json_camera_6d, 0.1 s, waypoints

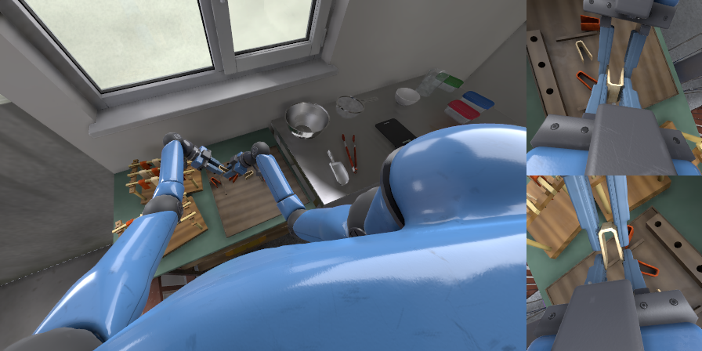R -171 -14 840, -71 38 59, 7 -80 59, 29. L -204 -30 823, 69 47 55, -7 80 -59, 23. Base. Camera 877, 0 -51 -86
{"right": {"position": [-0.171, -0.014, 0.840], "rotation": [-0.697, -0.462, -0.548, 0.067, -0.803, 0.592], "gripper": 0.029}, "left": {"position": [-0.204, -0.030, 0.823], "rotation": [0.716, -0.371, -0.592, -0.073, 0.803, -0.592], "gripper": 0.023}, "base": [0.000, 0.000, 0.000]}

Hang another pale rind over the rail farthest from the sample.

{"right": {"position": [-0.171, -0.014, 0.840], "rotation": [-0.697, -0.463, -0.547, 0.068, -0.803, 0.592], "gripper": 0.043}, "left": {"position": [-0.204, -0.029, 0.823], "rotation": [0.715, -0.374, -0.590, -0.064, 0.806, -0.589], "gripper": 0.020}, "base": [0.000, 0.000, 0.000]}
